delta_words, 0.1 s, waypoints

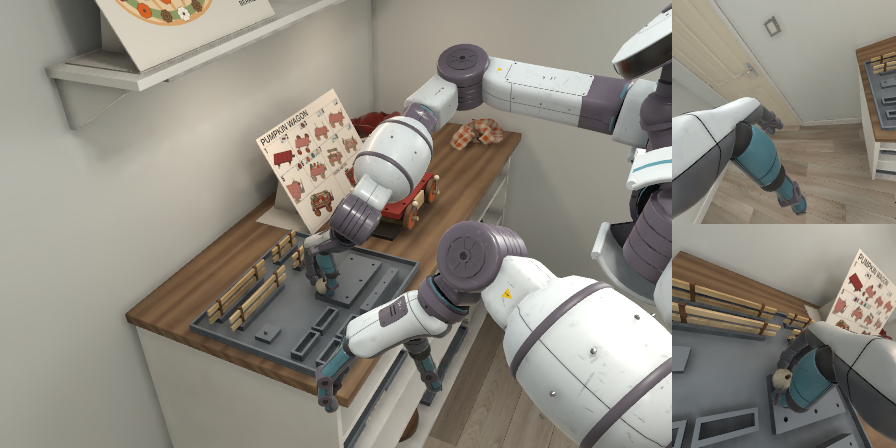R -76 849 1101, 0 100 -1, -51 0 86, 35, tips 21 29 153, 33 85 155, 9 85 155. L 28 629 575, -1 100 0, 100 1 8, 119, tips 21 14 152, 30 -130 154, 6 -130 154. Base. Camera 897, -3 53 85, 100 6 0

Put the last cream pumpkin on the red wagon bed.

R right 0 ccw 1 close 17t501519496i499491498m499490497 L up 1 away 1 B500500501
